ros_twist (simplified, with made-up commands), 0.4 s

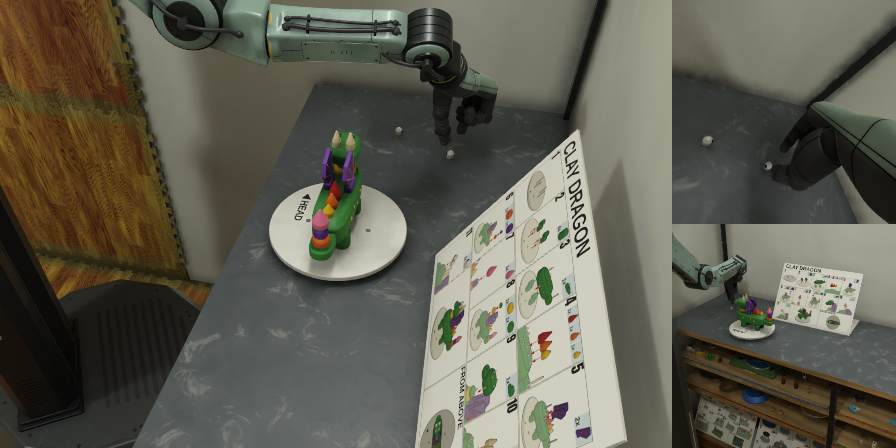R 764 -195 62, 0 0 -100, 94 35 0, 12, tips 19 34 149, 20 79 150, 8 52 90, -13 48 79. Base. Camera 251 -992 715, 24 68 -69, 94 -34 -1

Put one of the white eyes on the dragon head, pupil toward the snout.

twist: {linear: {x: 0.002, y: -0.002, z: -0.079}, angular: {x: 0.01, y: -0.03, z: -0.01}}
gripper: {position: 0.012}
thumb: {thumb_x: 0.000, thumb_y: 0.000, thumb_z: 0.000}
index: {index_x: 0.000, index_y: 0.000, index_z: 0.000}
middle: {middle_x: 0.000, middle_y: 0.000, middle_z: 0.000}
ring: {ring_x: 0.000, ring_y: 0.000, ring_z: 0.000}
cmd_vel: {linear: {x: 0.000, y: 0.000}, angular: {z: 0.000}}
